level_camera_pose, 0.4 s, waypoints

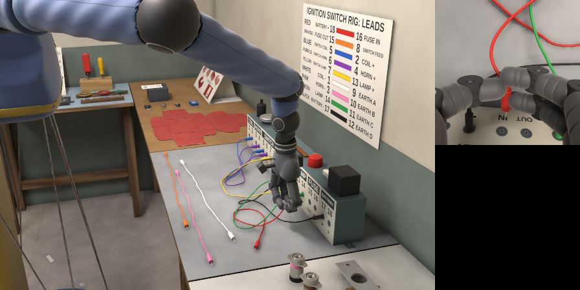R 181 664 1162, 4 100 1, -28 0 96, 0, tips 0 -13 159, 15 2 159, -15 12 161. Base. Camera 737, -1 37 93, 100 2 0
R545666540504600501472500596000t500500500i500500500m500500500 B500500500

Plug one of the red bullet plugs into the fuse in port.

R553671543505600501477501597000t500519487i500489493m500484491
